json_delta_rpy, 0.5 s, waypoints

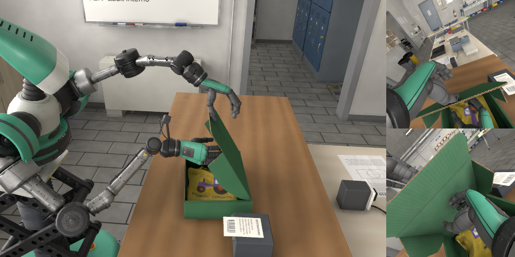R 695 21 1004, 67 72 -18, 74 -68 0, 46, tips 14 17 124, 21 78 126, 4 77 125, -13 78 122, -27 80 109. L 717 4 1121, 22 -25 -94, -97 -14 -19, 47, tips 15 -15 125, 21 -77 125, 4 -78 125, -13 -78 122, -28 -80 109. Base. Camera 697 -926 1597, -8 87 -49, 100 9 1

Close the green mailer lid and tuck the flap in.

{"right": {"position": {"x": 0.0, "y": 0.1, "z": 0.0}, "grip": 0.47, "thumb": {"thumb_x": 0.1, "thumb_y": -0.1, "thumb_z": 0.0}, "middle": {"middle_x": 0.0, "middle_y": 0.2, "middle_z": 0.0}, "ring": {"ring_x": 0.0, "ring_y": 0.1, "ring_z": 0.0}, "little": {"little_x": 0.0, "little_y": 0.1, "little_z": 0.0}}, "left": {"position": {"x": -21.5, "y": -3.9, "z": 27.2}, "rotation": {"roll": 4.2, "pitch": -1.5, "yaw": 0.7}, "thumb": {"thumb_x": 1.0, "thumb_y": -0.2, "thumb_z": -1.1}, "index": {"index_x": 0.0, "index_y": -0.2, "index_z": 0.0}, "middle": {"middle_x": 0.1, "middle_y": 0.8, "middle_z": -0.1}, "ring": {"ring_x": 0.1, "ring_y": 0.6, "ring_z": 0.0}, "little": {"little_x": 0.0, "little_y": 0.7, "little_z": 0.0}}, "base": {"forward": -0.1, "left": 0.0, "turn_left": 0.0}}
